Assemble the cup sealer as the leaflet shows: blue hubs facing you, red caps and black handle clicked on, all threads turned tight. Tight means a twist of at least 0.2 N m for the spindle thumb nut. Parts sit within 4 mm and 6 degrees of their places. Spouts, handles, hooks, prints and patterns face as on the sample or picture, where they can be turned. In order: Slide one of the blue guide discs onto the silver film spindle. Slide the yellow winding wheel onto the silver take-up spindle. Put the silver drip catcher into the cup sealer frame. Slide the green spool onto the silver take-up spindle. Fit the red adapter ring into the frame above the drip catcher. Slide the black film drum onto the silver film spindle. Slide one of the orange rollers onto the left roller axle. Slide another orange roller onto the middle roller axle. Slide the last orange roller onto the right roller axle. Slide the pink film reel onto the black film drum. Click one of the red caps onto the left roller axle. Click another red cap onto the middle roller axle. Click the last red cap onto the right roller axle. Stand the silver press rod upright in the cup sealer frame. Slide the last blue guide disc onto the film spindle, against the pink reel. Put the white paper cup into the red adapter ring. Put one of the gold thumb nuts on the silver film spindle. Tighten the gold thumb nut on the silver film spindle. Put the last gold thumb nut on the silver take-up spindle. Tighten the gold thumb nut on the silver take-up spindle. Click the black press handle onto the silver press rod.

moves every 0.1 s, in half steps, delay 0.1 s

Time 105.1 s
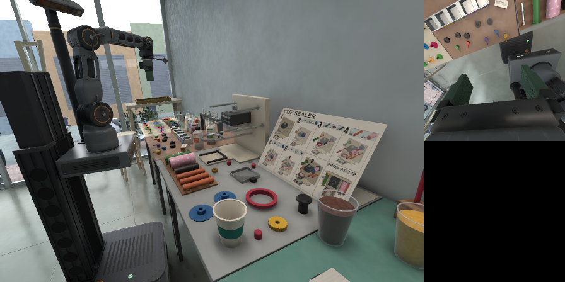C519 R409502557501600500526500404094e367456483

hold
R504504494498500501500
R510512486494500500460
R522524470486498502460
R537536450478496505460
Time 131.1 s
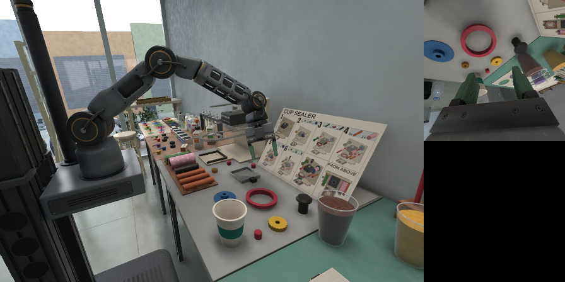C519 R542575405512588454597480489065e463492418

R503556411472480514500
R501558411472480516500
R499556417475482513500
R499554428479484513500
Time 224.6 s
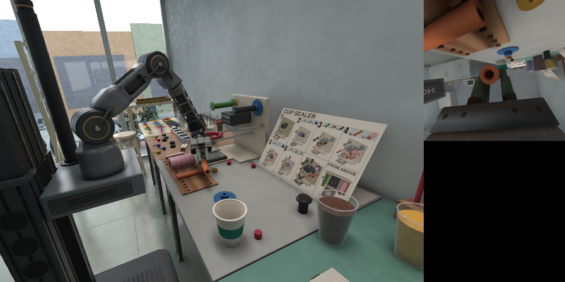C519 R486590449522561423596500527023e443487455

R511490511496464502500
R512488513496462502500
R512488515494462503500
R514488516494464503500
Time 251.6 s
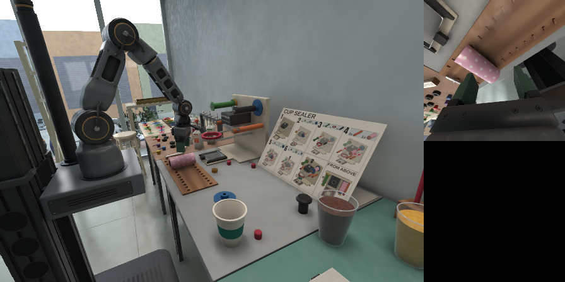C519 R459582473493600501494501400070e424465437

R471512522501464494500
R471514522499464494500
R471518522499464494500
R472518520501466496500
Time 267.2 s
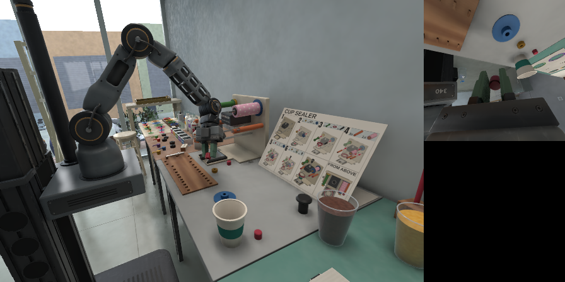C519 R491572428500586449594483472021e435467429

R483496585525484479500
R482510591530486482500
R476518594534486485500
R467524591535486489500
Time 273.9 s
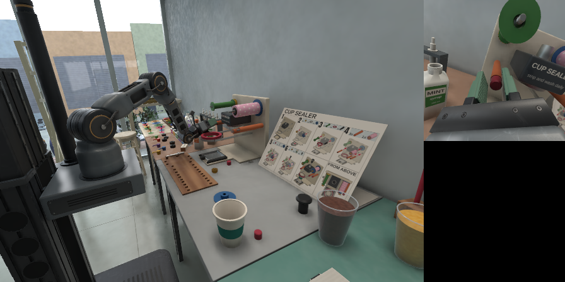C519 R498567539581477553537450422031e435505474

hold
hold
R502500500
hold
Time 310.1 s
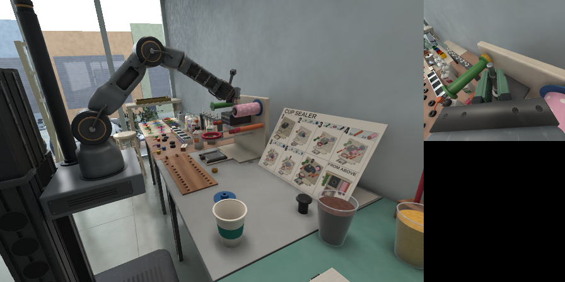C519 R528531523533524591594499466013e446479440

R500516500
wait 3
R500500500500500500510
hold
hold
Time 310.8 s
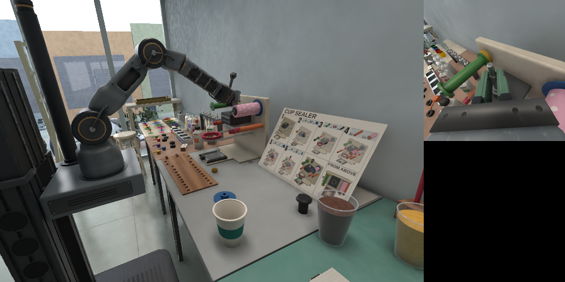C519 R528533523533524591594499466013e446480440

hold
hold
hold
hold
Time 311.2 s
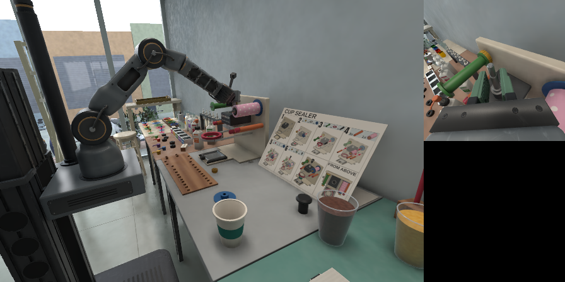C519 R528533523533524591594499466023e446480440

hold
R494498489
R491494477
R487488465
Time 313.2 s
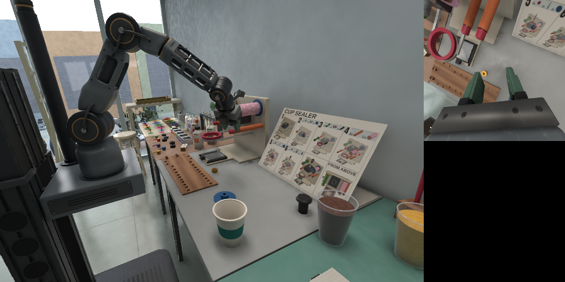C519 R517559450519587545583510446044e438467417

R480576422472514518500
R480576422472516518500
R480574422474516515500
R478574422474516514500
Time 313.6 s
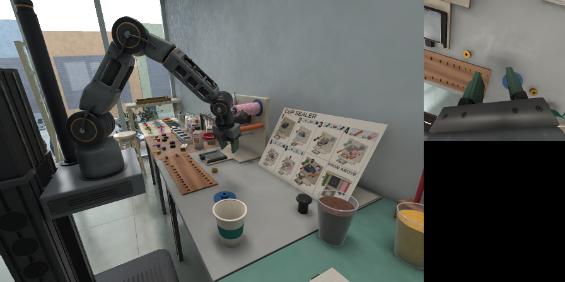C519 R512576433510596524575508435044e445472415

R478574424474514514500
R479572434477512511500
R483566444481512509500
R486556457487510506500
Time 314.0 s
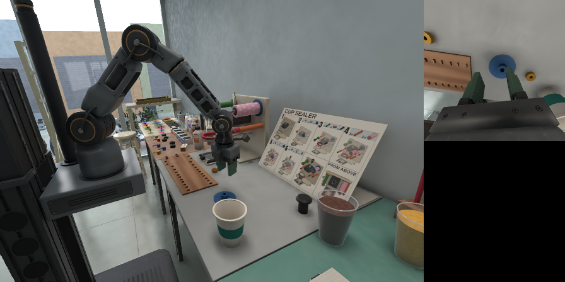C519 R508592417503600506568503426044e452478412

R490546471490506503500
R494534487
R497520494
R500508498
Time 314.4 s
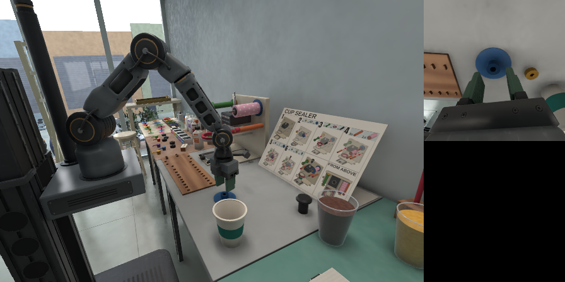C519 R506601412501600500565500424044e456482411

hold
hold
R500500500
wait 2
R496510502500500502500
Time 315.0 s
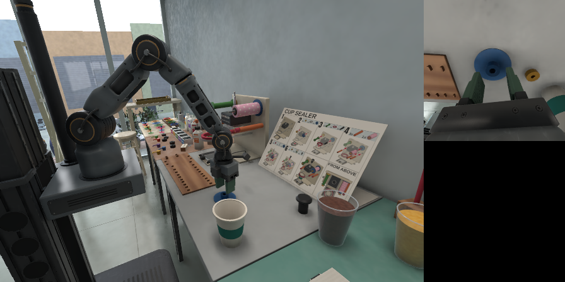C519 R506602411501600500565500424044e456483411

R495522505
R498532502
R500536500
R500530500
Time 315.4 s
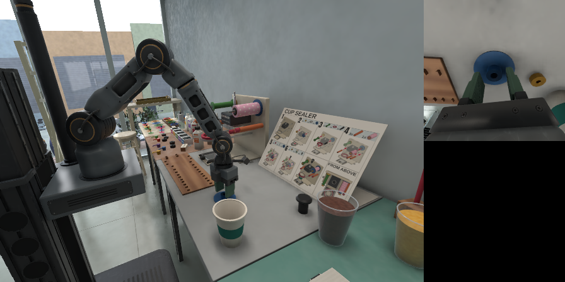C519 R505609412500600500565500424044e459487411

R500520500
R500508500
hold
hold
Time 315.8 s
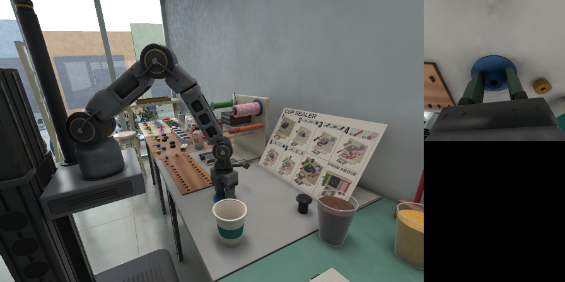C519 R505611412500600500565500424044e461488411

R500500500500500500476
hold
hold
hold
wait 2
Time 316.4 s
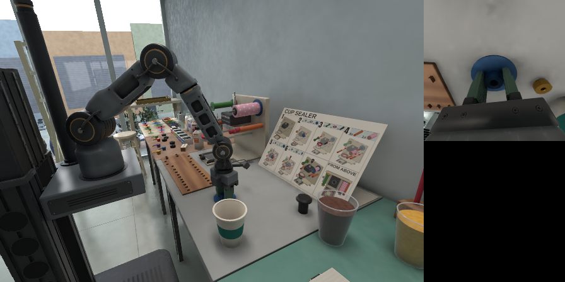C519 R505611412500600500565500424030e461488411

hold
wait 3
R500490500
R500476502
R501462508499500496500
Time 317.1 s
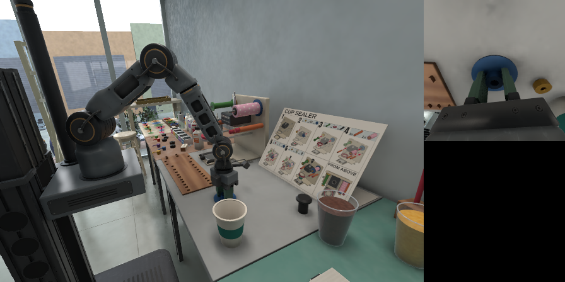C519 R505610412500600500565500424029e460487412

R506454517499500490500
R510460533501500480500
R514470549502500471500
R515476556504500467500
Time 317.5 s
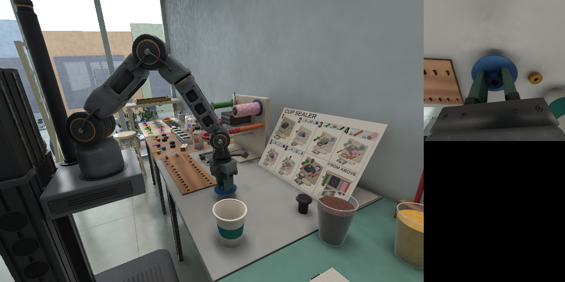C519 R507601417511599501564493424029e453480415

R516478558508500465500
R513476557510500464500
R511472555510500464500
R507468556512500466500
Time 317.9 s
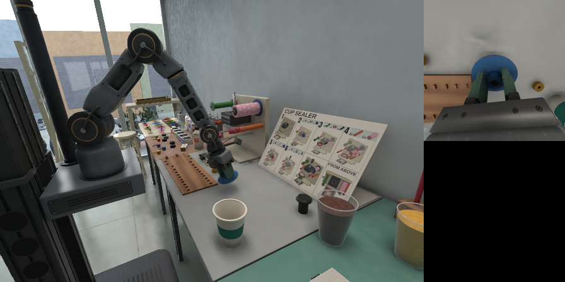C519 R510596430537593506561481423029e448475421

R505464556514500466500
R505462556516498466500
R505460554516498468500
R505454554516496468500
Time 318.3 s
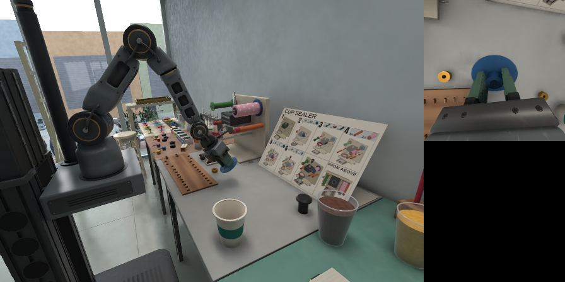C519 R511588442559579516555474421029e443472425

R505450554516496468500
R505450556516496468500
R503448556516496470500
R501444554518496469500
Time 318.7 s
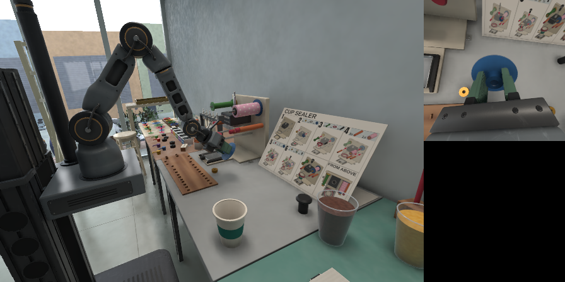C519 R512577455576560526551471419029e439470429

R499442553518496467500
R497440553518496467500
R497438553518496469500
R493436553518494469500
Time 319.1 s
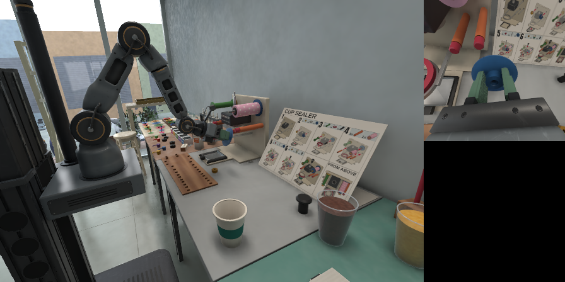C519 R512563467586536536546471416029e435469433

R493436551518496469500
R492440547516496470500
R495446543515496474500
R503456538514498480500
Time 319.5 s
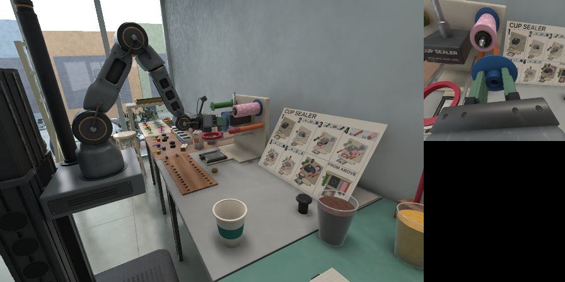C519 R510550478590511542543472414029e433468436

R510466533510498485500
R513480523505498489500
R511492511
R507500505
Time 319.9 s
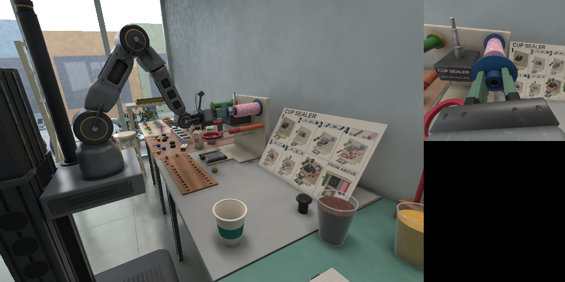C519 R512544484590499543541474413029e433470438

hold
R502500500
hold
hold
hold
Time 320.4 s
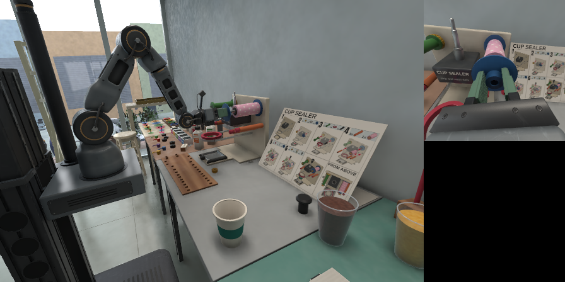C519 R513544485590499543541474413029e434470438

R506498503502500500500
R513498506
R517500508
R517500506
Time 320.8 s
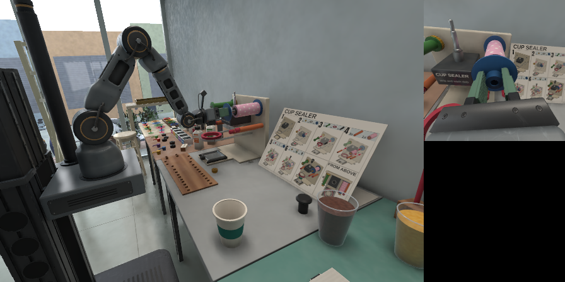C519 R515543486590499543541474413029e435471439

R517500506
R517500508
R517500508
R517500508
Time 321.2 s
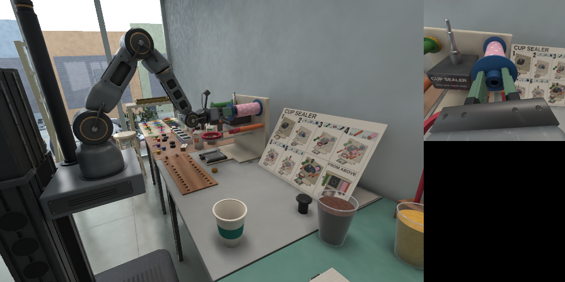C519 R519543487590499543541474413029e436472440

R517500508
R517500508
R515500506
R511500505
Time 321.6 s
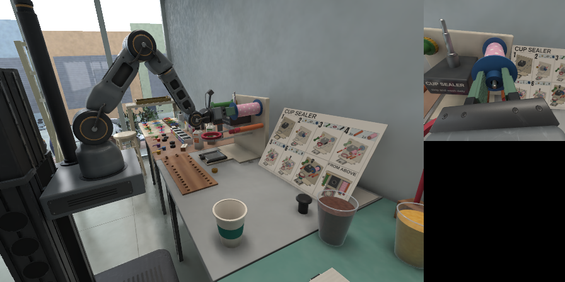C519 R522543489590499543541474413029e438473440

R506500503
hold
hold
R504500501500500500511
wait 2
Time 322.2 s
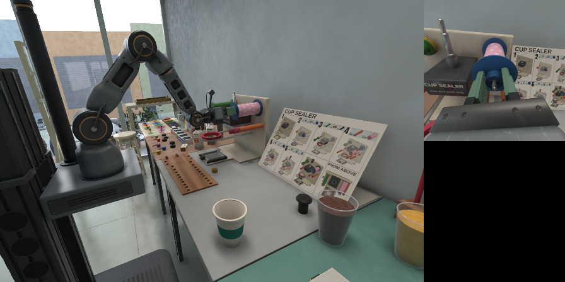C519 R523543489590499543541474413030e438474440

hold
hold
hold
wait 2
R489500495
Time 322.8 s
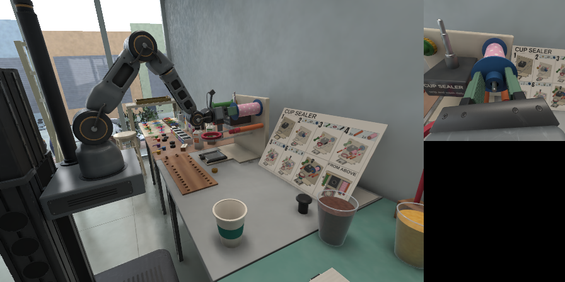C519 R523543489590499543541474413040e438474440

R478502489
R467502480
R466508470499500504486
R484524452494504517500
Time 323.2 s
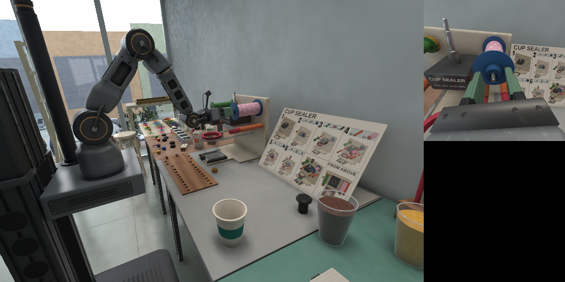C519 R517545485590500543542474413040e436471439

R506538435491508527500
R521546425490510534500
R524548422488510534500
R524548418488512534500
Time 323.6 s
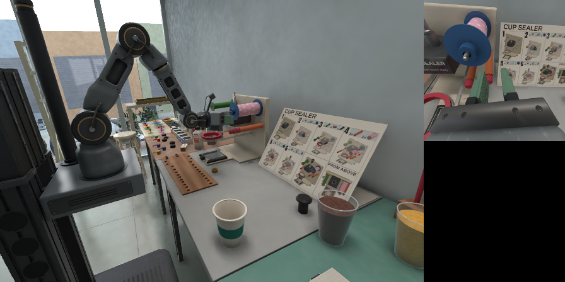C519 R520554469590524536541477412026e436469431

R521546417490514536500
R517544415490514536500
R513542412488514534500
R509538410488516532500
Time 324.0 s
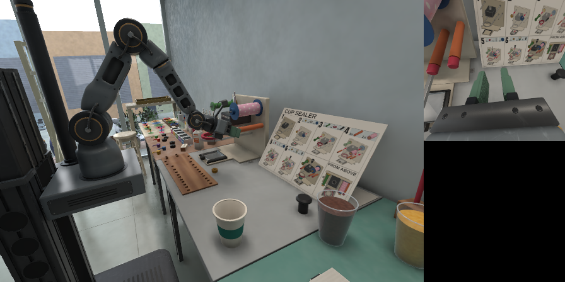C519 R524564450584550524538480410026e438468424

R504536409488516534500
R500534409490516534500
R494530408490516534500
R488530409492516533500
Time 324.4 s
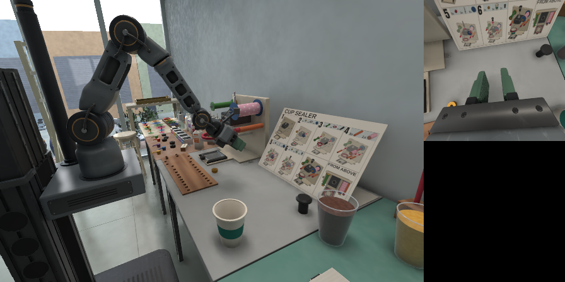C519 R524571430570571510532481407026e439468418

R484526407492514535500
R480524406492514535500
R476518406494512535500
R470512405499512536500
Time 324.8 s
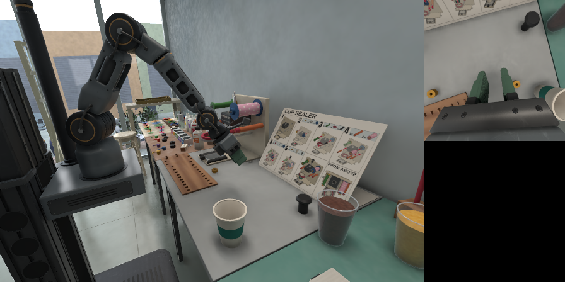C519 R520577409550587499527484405026e440468411

R468506405501512536500
R468500405501510536500
R466494406501510536500
R464492410502510534500
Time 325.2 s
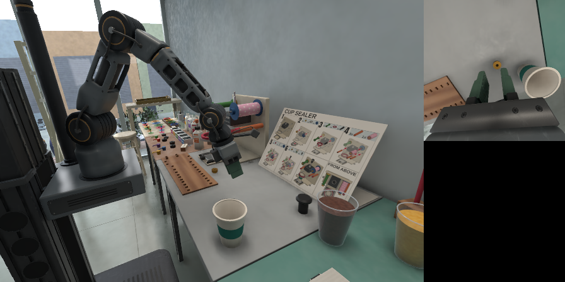C519 R513577388524597497522492403026e440469402

R465492418502508532500
R471498433503506526500
R477508449503506520500
R486514470502504512500
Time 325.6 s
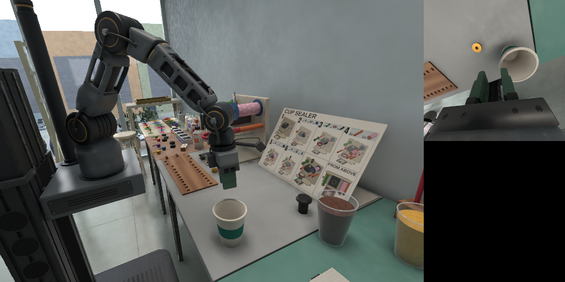C519 R506576373504600499518498402026e442472395

R494514489
R500508498
hold
R502502500
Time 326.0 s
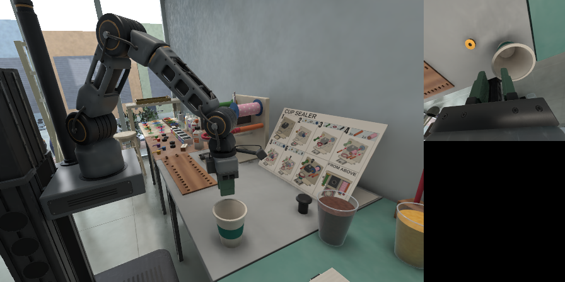C519 R505578371502600499517499401026e443473394

hold
R500500500
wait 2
R498510500
R498522502500500502500
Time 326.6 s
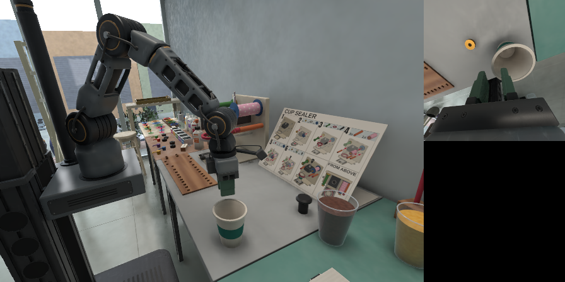C519 R505579371502600499517499401026e444474394

R498532502
R500536502
R500530500
R500518500
